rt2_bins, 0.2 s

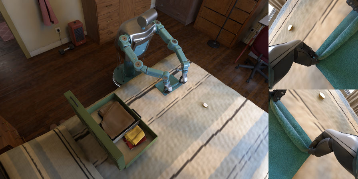R 712 -134 34, -30 -4 -95, 94 14 -31, 0, tips 15 36 125, 20 53 126, 4 51 125. L 731 96 34, -30 6 -95, -93 20 30, 0, tips 17 -38 125, 23 -53 126, 4 -50 124. Base. Camera 1229 -1156 1409, -42 45 -79, 66 75 7

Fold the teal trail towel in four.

0 129 127 129 129 122 128 255 127 115 132 129 142 132 128 138 130 129 128 129 127 123 129 255 127 143 133 129 115 132 128 118 130 128 128 128
